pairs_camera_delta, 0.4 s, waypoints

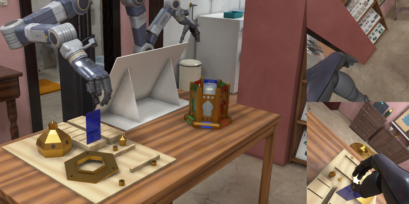R -165 -4 1191, 8 96 27, 81 9 -57, 13, tips 15 33 125, 24 61 126, 6 61 125, -10 40 66, -21 39 60. L 209 -353 2186, -1 94 33, -88 15 -44, 96, tips 15 12 123, 21 -106 124, 4 -106 125, -13 -107 122, -28 -104 102. Base. Camera 553, 1 -94 -33

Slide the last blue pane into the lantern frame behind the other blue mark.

R: position x=-25 y=+36 z=-6 rotation rx=-0.1 ry=+6.1 rz=+2.2 grip=+1 thumb thumb_x=-1 thumb_y=+0 thumb_z=+0 index index_x=+0 index_y=+0 index_z=+0 middle middle_x=+0 middle_y=+1 middle_z=-1 ring ring_x=+0 ring_y=+0 ring_z=+0 little little_x=+0 little_y=+0 little_z=+0 | L: position x=+0 y=+0 z=+0 rotation rx=+0.0 ry=+0.0 rz=+0.1 | base forward=+0 left=+0 turn_left=+0.0
